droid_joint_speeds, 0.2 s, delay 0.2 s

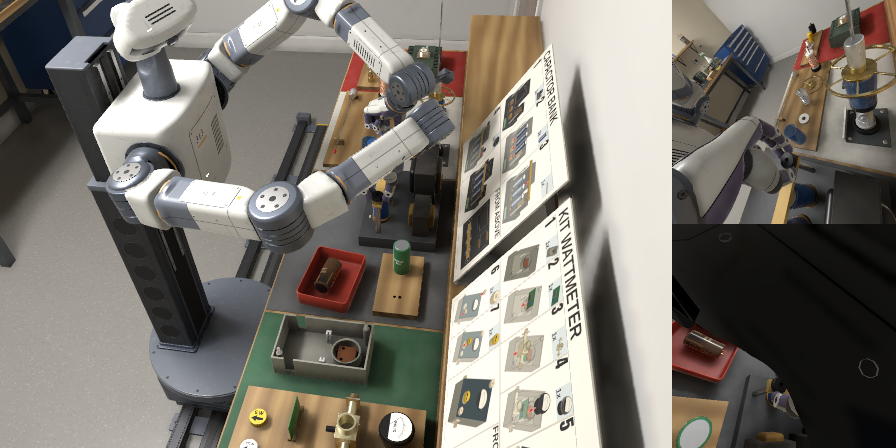R joints 99 19 -86 64 131 -113 -104, 523 -82 146, 1 0 -100, -94 33 -1, 19, tips 15 28 125, 24 63 126, 7 62 126, -10 41 66, -22 40 59. L joints 130 2 -139 72 141 -107 172, 523 120 146, 0 0 -100, 65 -76 0, 19, tips 15 -29 125, 24 -64 126, 6 -63 125, -10 -40 66, -21 -39 59. Torso joints 547. Base. Camera 673 -1025 986, -18 70 -69, 98 19 -7

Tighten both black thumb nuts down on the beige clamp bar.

[0.03, 0.49, -0.05, 0.55, 0.13, 0.95, 1.28, 0.99, 0.006, 0.049, -0.021, 0.000, -0.024, -0.010, -0.001, -0.024, -0.010, 0.000, 0.000, -0.010, 0.004, 0.000, -0.012, 0.18, 0.11, 0.21, 0.60, -0.74, 0.34, -0.92, 0.98, 0.000, 0.000, 0.000, 0.000, 0.000, 0.000, 0.000, 0.000, 0.000, 0.000, 0.000, -0.012, 0.004, -0.005, -0.006, 0.006, 0.000, 0.000, 0.00]
